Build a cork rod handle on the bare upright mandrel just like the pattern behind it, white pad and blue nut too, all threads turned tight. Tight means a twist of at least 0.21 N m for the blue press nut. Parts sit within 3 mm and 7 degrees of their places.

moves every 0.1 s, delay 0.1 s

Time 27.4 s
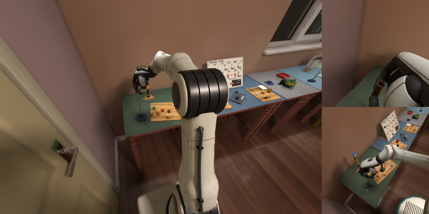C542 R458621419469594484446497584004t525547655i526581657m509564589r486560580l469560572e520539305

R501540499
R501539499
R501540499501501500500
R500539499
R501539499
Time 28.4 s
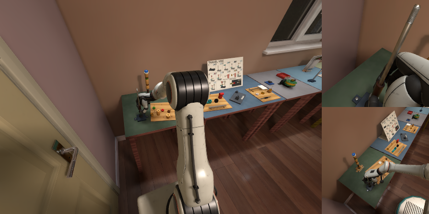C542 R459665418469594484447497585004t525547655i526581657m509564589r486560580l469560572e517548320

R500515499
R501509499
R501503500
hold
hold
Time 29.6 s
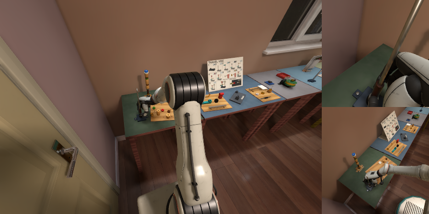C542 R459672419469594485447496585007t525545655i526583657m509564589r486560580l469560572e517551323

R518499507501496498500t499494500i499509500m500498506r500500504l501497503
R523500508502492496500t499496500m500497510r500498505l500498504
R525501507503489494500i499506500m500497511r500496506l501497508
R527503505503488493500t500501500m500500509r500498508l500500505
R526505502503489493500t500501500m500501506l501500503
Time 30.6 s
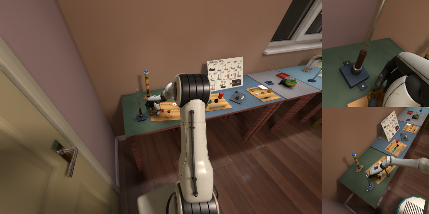C542 R481676423487598485426500568015t524541655i525593657m509562605r486557593l469557582e523555329

Rl501499501
Rl501499501
hold
hold
R499499499
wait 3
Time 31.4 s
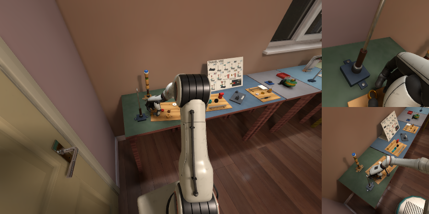C542 R481676423487598485426500567015t524541655i525593657m509562605r486557594l470555584e523555329

R499502501
R497505503
R496508504501500500500
R497509503
R498509501
R499506500
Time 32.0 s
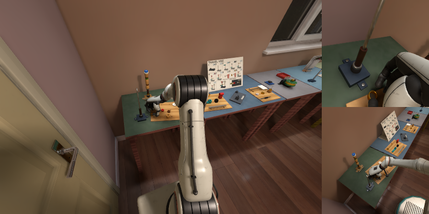C542 R480679425487598485426500567015t524541655i525593657m509562605r486557594l470555584e523557332

hold
hold
hold
Rt500505500i500495500
hold
Ri501495500
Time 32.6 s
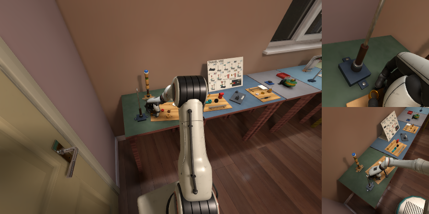C542 R480681425487598486426500567014t524542655i525592657m509562605r486557594l470555584e522558332

Rt500502500i501495500
Ri501495500
Rt500497500i500499500
Rt500500499i500498499r500500499
Rt500503498i500498498m500500496r500500496l500501497
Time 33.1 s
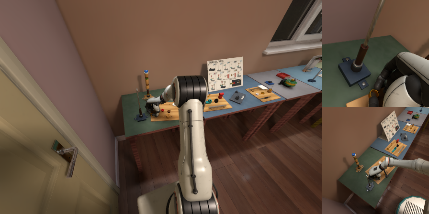C542 R480681425487598486426500567008t524545655i526586657m509562605r486557594l470555584e522558332

R500497499t500505499i500496498
R500491499m500500495r500500496l501501496
R500480499500501500500i501496499m500500495r500500496l501501497
R499469499500502500500r500500496l501501497
R497459498500502500500m500500496r500501496l500501497
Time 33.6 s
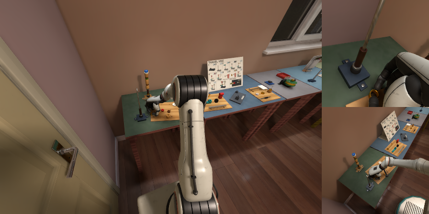C542 R480677425487598486427500568007t524545655i525585656m509562599r486557589l470557580e523556330

R495452497500504500500t501504498m500500496r500501496l500501497
R494447497500505500500t501505498i500495498m500500496r499501496l500501497
R494447497499506500500m500501496r499501496l500501497
R493446497499506499500t501506497i501494497m500501497l500501497
R493447497500506499500m500501497r500502498
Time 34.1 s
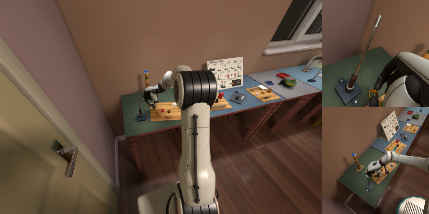C542 R477651424485598487433499574007t524545655i525585657m509562592r486558582l469559575e522546318

R493446497500507500500t500507497i501493497m500501498r500502498
R494446497499507500500
R491447497499506500500
R488448496500505500500
R481457493500504500500
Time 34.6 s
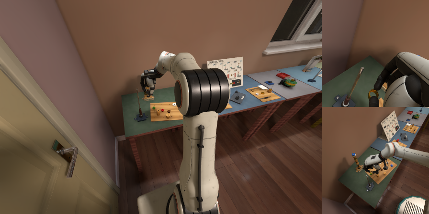C542 R473622423484598489443500582007t524546655i525585657m509564589r486560580l469559573e522540306

R473470491
R472485491500501500500
R479496493
R487500495
R495500498t501506498i501494497r499501499
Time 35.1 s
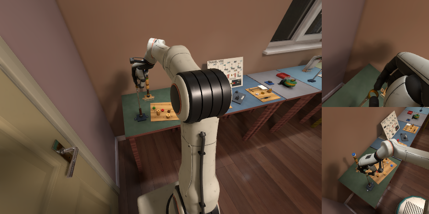C542 R460609419484598490447500585007t524546655i525585657m509564589r486560580l469559573e519538301

Rt501504498i501496498r500501500
Rt501503499m500500502r500500502l501499502
Rm500499504r500499503
Rm500499504r500499503l501499503
Ri500497499m500499503
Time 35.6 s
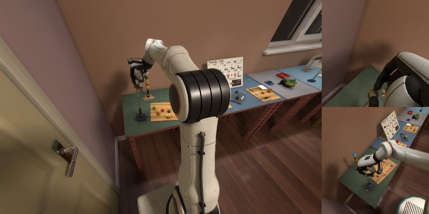C542 R459609419484598490446500584007t525545655i525585657m509563591r486560582l469559574e519538301

hold
R502499498
hold
R501498499
hold
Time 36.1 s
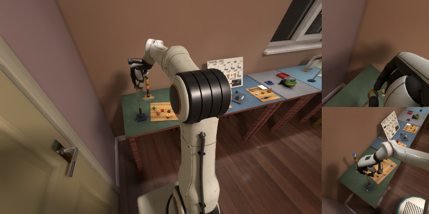C542 R459609419484598490446500584007t525545655i525585657m509562594r486559584l469558576e519538301

R500500499499500500500
R501506499497500504500
R502513500496500508500
R504520500494500510500i501496498m500500501r500500501
R503524500493500511500t500504498m500501500r499500500
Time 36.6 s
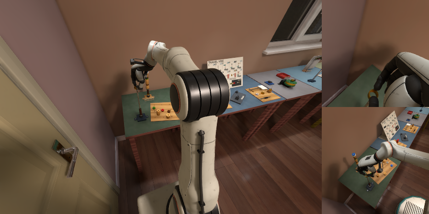C542 R459612419478597486446500584007t525545655i525585657m509562594r486559584l469558576e519538303

R502531500495500508500t500505498i501495498m500501498r499501498l500500499
R502538500t500506498m500501497r500501497l500501498
R501541499i501494497m500501496r500501497l500501497
R501543499t501507498i501493497r500501497
R502543500t501507497m500500498
